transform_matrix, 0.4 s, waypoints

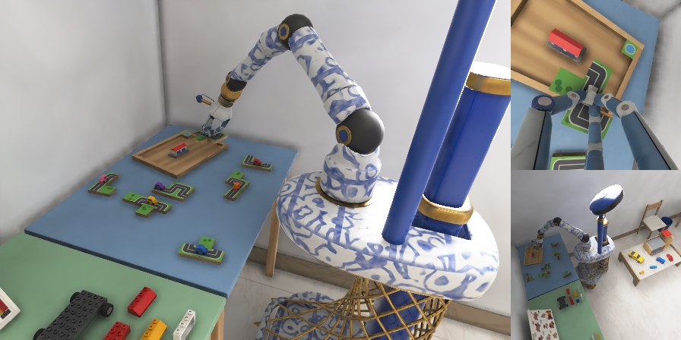R 607 -348 842, 44 -11 -89, -26 -97 -1, 7, tips 0 -25 146, 5 1 147, -5 1 147. Base. Camera 83 826 1436, 23 -83 -51, -95 -31 7
matrix: 0.862 -0.255 0.439 0.607 -0.232 -0.967 -0.107 -0.348 0.452 -0.009 -0.892 0.842; gripper: 0.007; thumb: 0.000 -0.025 0.146; index: 0.005 0.001 0.147; middle: -0.005 0.001 0.147
base: 0.000 0.000 0.000

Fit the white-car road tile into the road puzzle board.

matrix: 0.863 -0.241 0.445 0.716 -0.217 -0.971 -0.105 -0.355 0.457 -0.006 -0.889 0.830; gripper: 0.018; thumb: 0.000 -0.010 0.140; index: -0.017 -0.010 0.131; middle: 0.018 -0.010 0.131
